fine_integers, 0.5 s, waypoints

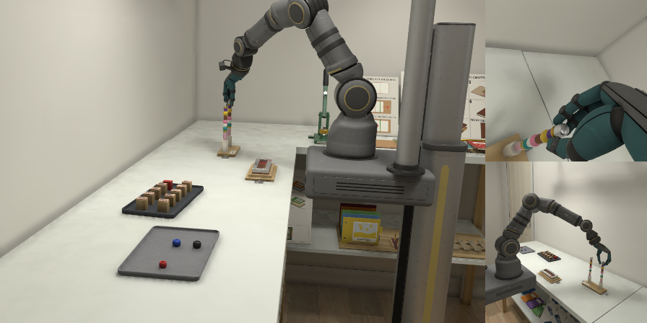R 444 -332 967, -1 2 -100, 46 -89 -3, 13, tips 12 26 104, 20 52 105, 4 51 105. Base. Camera 181 1403 1174, 12 -97 -23, -99 -13 3
44438,-33186,96736,-30259,-7446,87,1309,1246,2610,10433,2022,5226,10513,437,5132,10526,0,0,0

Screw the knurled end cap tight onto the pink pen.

44464,-33384,97336,-21264,-23172,45,1581,1259,2437,10434,2018,5369,10516,537,5385,10527,0,57,2
